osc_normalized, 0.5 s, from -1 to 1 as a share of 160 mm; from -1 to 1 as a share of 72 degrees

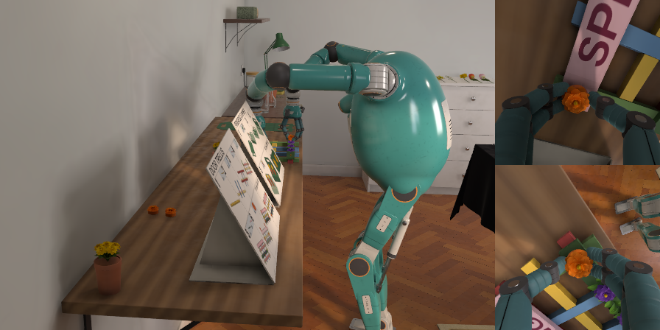R 438 -158 42, 1 -1 -100, -95 32 -1, 21, tips 0 -20 145, 12 18 146, -12 19 146. L 509 139 41, 0 0 -100, -84 -53 0, 21, tips 0 19 145, 12 -18 146, -12 -19 146. Base. Camera -226 2183 582, 34 -90 -27, -94 -35 1

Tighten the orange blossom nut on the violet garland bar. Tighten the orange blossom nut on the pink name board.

[-0.003, -0.013, -0.003, 0.003, -0.001, -0.801, 0.91, 0.000, 0.000, 0.000, 0.000, 0.000, 0.000, 0.000, 0.000, 0.000, -0.008, 0.005, 0.000, 0.004, -0.001, -0.795, 0.90, 0.000, 0.000, 0.000, 0.000, 0.008, -0.006, 0.000, 0.000, 0.000, 0.000, 0.000, 0.000]
